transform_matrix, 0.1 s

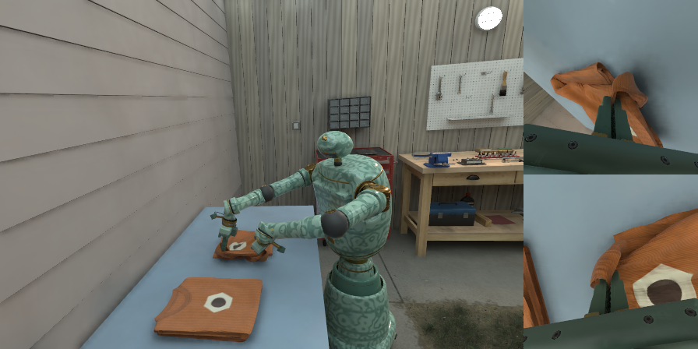R 693 -86 71, 27 -8 -96, -51 -86 -7, 3. L 532 6 69, -12 -67 -73, 89 26 -38, 2. Base. Camera 887 1089 723, -32 -91 -25, -93 35 -7
right matrix: 0.816 -0.512 0.269 0.693 -0.511 -0.856 -0.080 -0.086 0.271 -0.072 -0.960 0.071; gripper: 0.003
left matrix: -0.450 0.885 -0.118 0.532 0.691 0.262 -0.673 0.006 -0.565 -0.385 -0.730 0.069; gripper: 0.002
base: 0.000 0.000 0.000

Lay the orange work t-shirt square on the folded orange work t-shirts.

right matrix: 0.764 -0.579 0.285 0.698 -0.576 -0.811 -0.105 -0.085 0.291 -0.084 -0.953 0.068; gripper: 0.000
left matrix: -0.486 0.865 -0.124 0.530 0.669 0.276 -0.691 0.011 -0.563 -0.418 -0.713 0.066; gripper: 0.000
